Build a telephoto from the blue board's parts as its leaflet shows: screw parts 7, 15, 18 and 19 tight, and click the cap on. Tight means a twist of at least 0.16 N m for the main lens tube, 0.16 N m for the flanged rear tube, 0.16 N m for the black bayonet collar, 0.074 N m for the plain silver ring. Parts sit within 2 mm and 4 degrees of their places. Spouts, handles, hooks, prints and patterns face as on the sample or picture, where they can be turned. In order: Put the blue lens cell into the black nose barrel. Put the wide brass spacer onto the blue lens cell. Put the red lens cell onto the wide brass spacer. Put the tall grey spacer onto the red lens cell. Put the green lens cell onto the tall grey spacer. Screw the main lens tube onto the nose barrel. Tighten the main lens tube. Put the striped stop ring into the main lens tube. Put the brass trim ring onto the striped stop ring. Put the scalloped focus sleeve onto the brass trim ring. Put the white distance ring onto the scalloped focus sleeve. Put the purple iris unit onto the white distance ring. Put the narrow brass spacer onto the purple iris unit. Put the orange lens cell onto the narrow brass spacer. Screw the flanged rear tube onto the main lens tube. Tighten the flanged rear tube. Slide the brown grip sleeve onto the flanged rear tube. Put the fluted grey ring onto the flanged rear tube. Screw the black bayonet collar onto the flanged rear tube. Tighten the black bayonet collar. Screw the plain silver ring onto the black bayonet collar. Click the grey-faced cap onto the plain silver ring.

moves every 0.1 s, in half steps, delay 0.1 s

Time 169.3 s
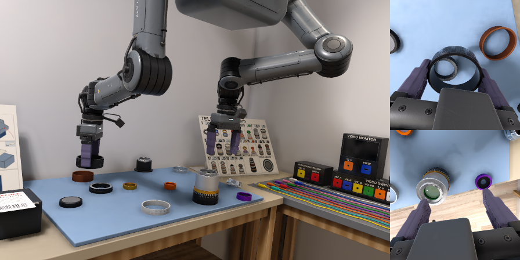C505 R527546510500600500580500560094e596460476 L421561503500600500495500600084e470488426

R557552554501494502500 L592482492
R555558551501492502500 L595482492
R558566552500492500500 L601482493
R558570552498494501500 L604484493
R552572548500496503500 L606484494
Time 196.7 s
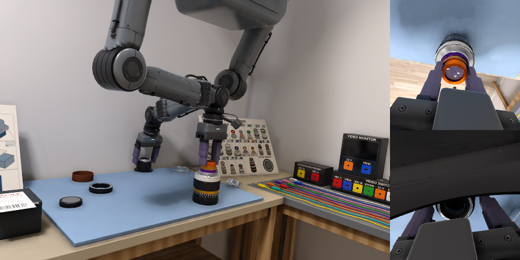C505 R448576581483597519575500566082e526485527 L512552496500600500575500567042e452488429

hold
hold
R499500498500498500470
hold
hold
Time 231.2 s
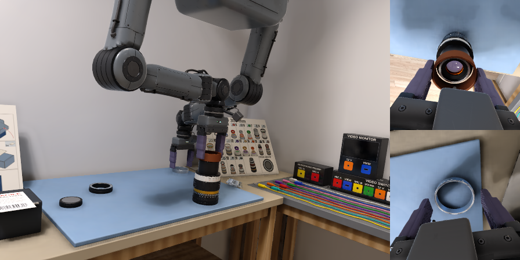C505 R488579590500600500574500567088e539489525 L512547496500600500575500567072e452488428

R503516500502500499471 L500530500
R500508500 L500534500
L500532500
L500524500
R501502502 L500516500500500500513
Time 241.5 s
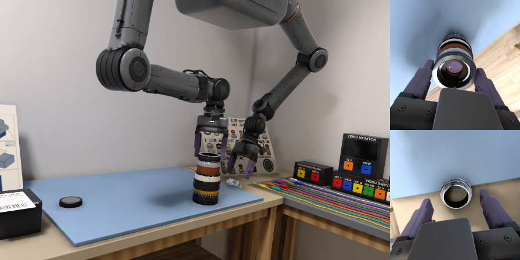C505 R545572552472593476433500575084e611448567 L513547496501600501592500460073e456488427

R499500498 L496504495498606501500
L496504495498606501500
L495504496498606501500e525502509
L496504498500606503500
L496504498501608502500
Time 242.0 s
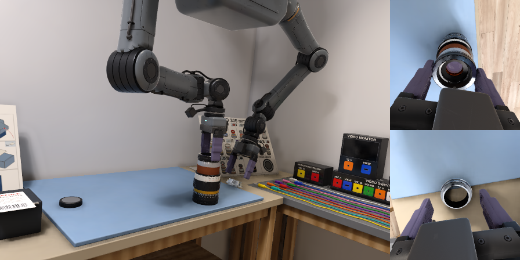C505 R545572552472593476433500575084e611448567 L513547496501600500516500401073e462489428

L494504499500608500500
L494504499500606500500
L496504498501606502500e504502505
L496504501501606502500e491502505
L496504501500606500500e491502505
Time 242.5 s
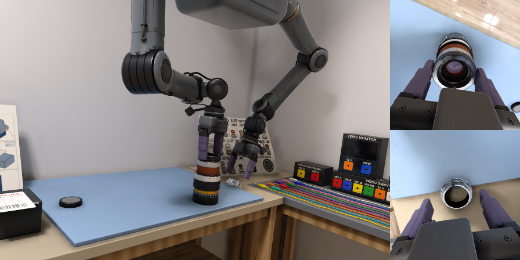C505 R545572552472593476433500575084e611448567 L513547495500600500425500433073e467489429

L496504501500606500500e488500504
L496504501500608500500e490502503
L497504500500608500500e494502502
L498504501500606500500e495502504
L498504501500606500500e495502504
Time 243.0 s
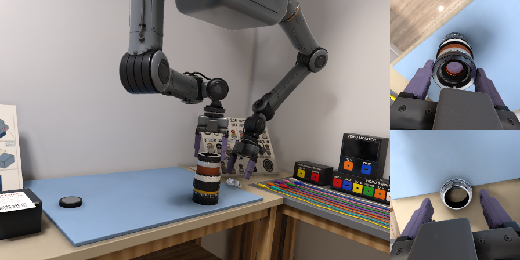C505 R545572552472593476433500575084e611448567 L512547495500600500404500527073e466489429

L498504501500602500500e495502504
L498504501500578500500
L500504500500550500510
L500502500500526500500
hold
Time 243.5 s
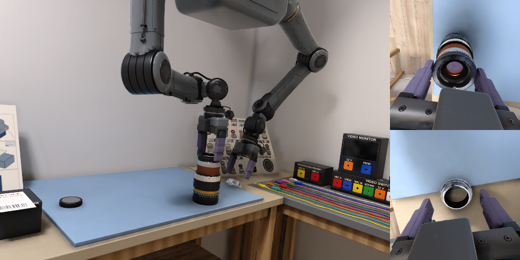C505 R545572552472593476433500575084e611448567 L512547496499600500444500583073e468489430

hold
hold
hold
L500498500
hold
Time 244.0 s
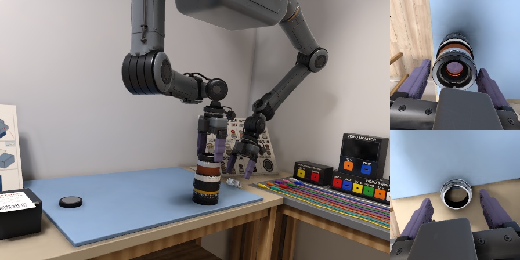C505 R545572552472593476433500575084e611448567 L512547496500600500446500584083e468489430

L500500500
hold
hold
hold
L500500500500468500500
L500500500500434500500
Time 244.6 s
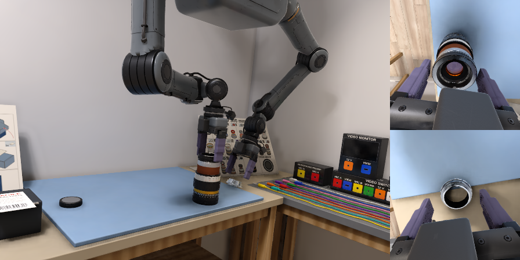C505 R545572552472593476433500575084e611448567 L512547496500600500443500582083e467489429

L500500500500414500500
L500500500500402500500
L500500500500398500500
L501498502502398499500
L500500500500398500500
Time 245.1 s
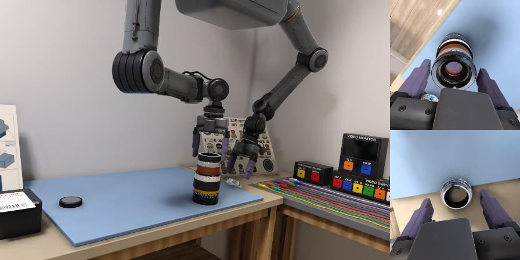C505 R545572552472593476433500575084e611448567 L512547496500600500400500509083e461489427

L498500501500396500500
L500500500501396502500
L500500500501398502500
L500500500500398500500
L500500500500396500500
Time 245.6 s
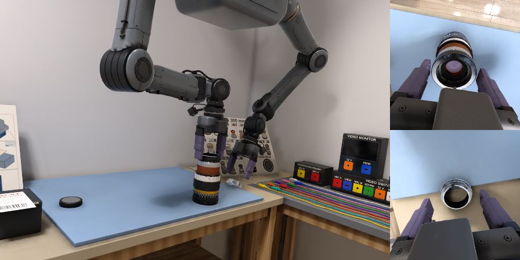C505 R545572552472593476433500575084e611448567 L512547496500600500438500421083e455488427

L500500500500396500500
L500500500500398500500
L498500501500398500500
L500500500501396502500
L500500500501396502500
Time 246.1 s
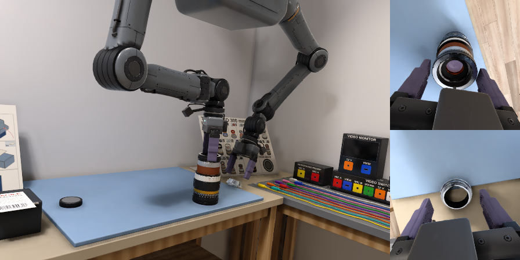C505 R545572552472593476433500575084e611448567 L512547496500600500532500405083e451488428

L501500502500398500500
L501498502500398500500
L500498500500398500500
L498500501500398500500e494500522
L500500500500396500500
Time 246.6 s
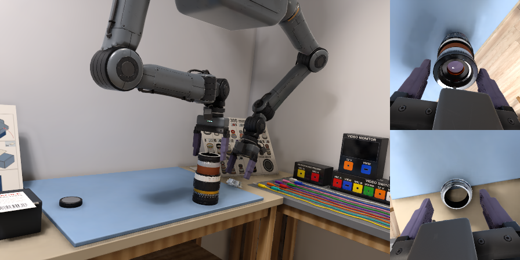C505 R545572552472593476433500575084e611448567 L512546496500600500597500475083e449488432

L501500502500396500500
L500500500500398500500
L500500500500398500500
L500500500500396500500
L500500500500396500500
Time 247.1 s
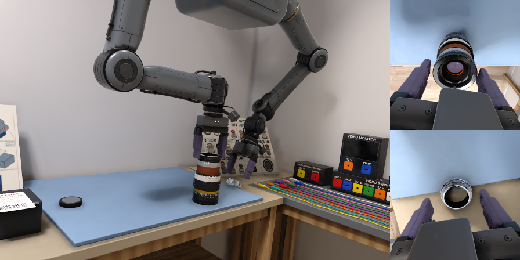C505 R545572552472593476433500575084e611448567 L512546496500600500574500567083e450489438

L498500501498398501500
L500500500498398501500
L501500502501398502500
L500500500501396502500e498500514
L500500500500402500500e499500498
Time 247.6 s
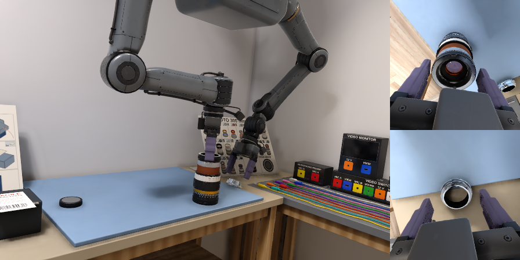C505 R545572552472593476433500575084e611448567 L512547496500600500485500599083e450489444

L500500500500424500500
L501500502500452500500e500500497
L501498502500478500500
hold
L498500501
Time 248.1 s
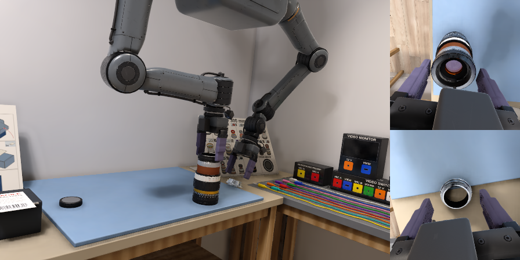C505 R545572552472593476433500575084e611448567 L512546496500600500439500579083e450489444

L498500501500500500477
hold
L500500500
hold
hold
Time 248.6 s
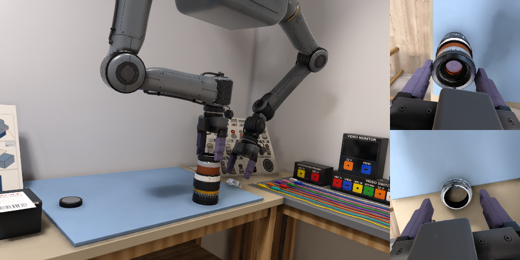C505 R545572551472593476433500575084e611448567 L512546496500600500438500579073e450489444

hold
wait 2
L498502501500532500500
L498504501500566500500
L498504501500586500500
L498506501500598500500
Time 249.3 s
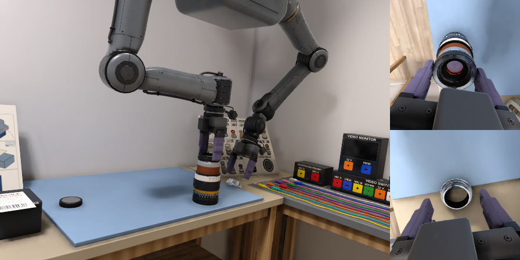C505 R545572551472593475433500575084e611448567 L512546496500600500467500594073e450489441

L498506501500604500500
L498506501500606500500
L498506501498606501500
L498506501498606501500
L498506501500606500500
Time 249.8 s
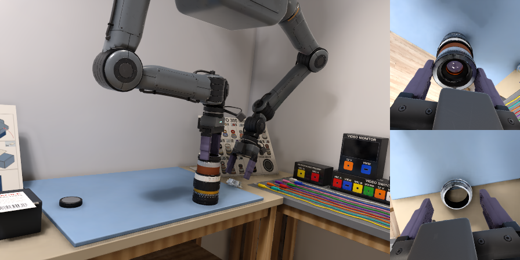C505 R545572552472593475433500575084e611448567 L512546496500600500559500580073e449488434

L498506501500604500500
L498504501498604501500
L498504501498606501500
L498504501500606500500
L498504501500604500500
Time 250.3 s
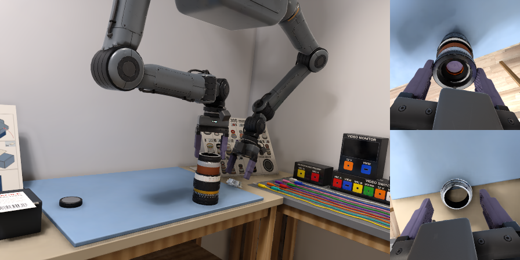C505 R545572552472593476433500575084e611448567 L512546496501600500600499494073e451488429

L498504501501604502500
L498504501500606500500
L497504502500606500500
L497504502500606500500
L497504502500604500500
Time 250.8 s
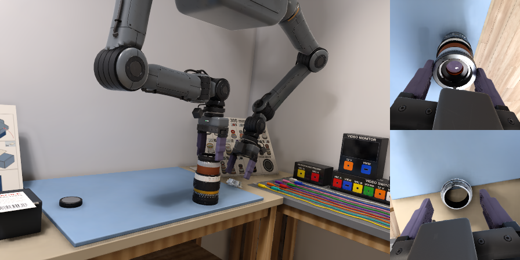C505 R545572551472593475433500575084e611448567 L512546496500600500550499413073e455488427

L497504502500604500500
L498504501502606499500
L498504501502606499500
L497504502500606500500
L497504502500606500500
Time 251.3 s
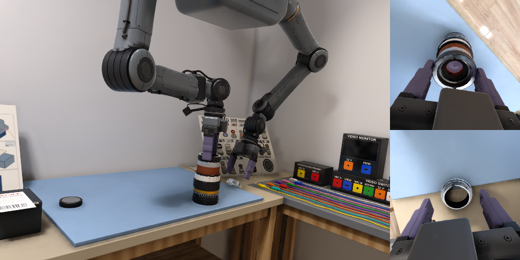C505 R545572551472593476433500575084e611448567 L512547496500600499455500411073e460489427

L497504502502604499500
L497504502502604499500
L497504502500606500500
L497504502500606500500
L498504501502604499500e510500510
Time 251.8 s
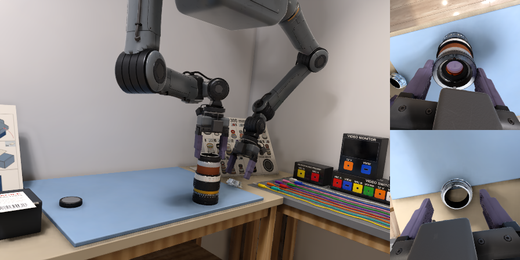C505 R545572551472593476433500575084e611448567 L512547496500600499401500489073e467489429

L498504501502604499500e494502505
L500504503500606500500e490502503
L500504503500602500500e494500502
L498504501499578498500
L498504501500550500510
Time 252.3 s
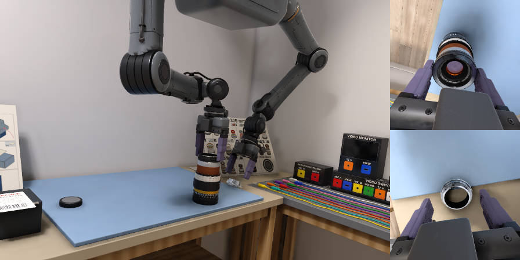C505 R545572551472593476433500575084e611448567 L512547496500600500433500574073e468489430

L498502501500524500500e495500504
L498500501499508498500
hold
hold
L500500500
